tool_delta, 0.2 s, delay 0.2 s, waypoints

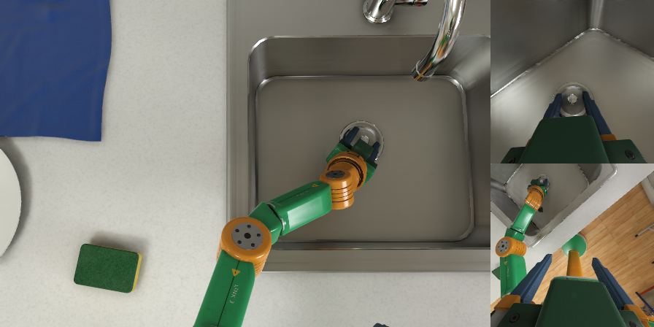R 176 601 -120, 0 100 0, 71 0 -70, 80. L 231 1016 222, 38 76 53, 79 2 -61, 40. Camera 1781, -1 99 17, 100 1 0

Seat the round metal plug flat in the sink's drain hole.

R500500500500500500500 L531499462500500500501
